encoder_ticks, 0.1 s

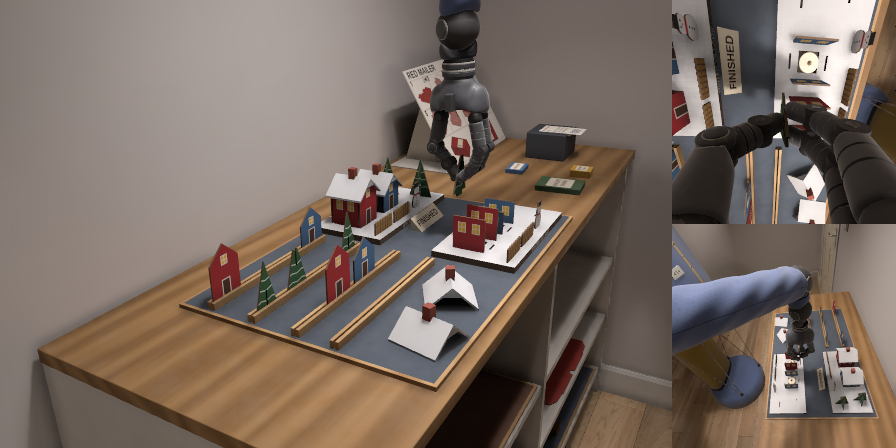R joints 107 47 -119 111 -72 8 -31, 697 -299 151, -5 0 -100, -100 -4 5, 0, tips 0 -10 176, 15 9 177, -15 9 178. Torso joints 778. Base. Camera 197 791 513, 55 -75 -37, -81 -58 -4
3268,2579,699,3309,1223,2137,1700,0,0,-10,176,15,9,177,-15,9,178,778,0,0,2048

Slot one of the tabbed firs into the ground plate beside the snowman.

3287,2637,679,3336,1212,2134,1665,0,0,13,164,15,-8,169,-15,-11,168,778,0,0,2048
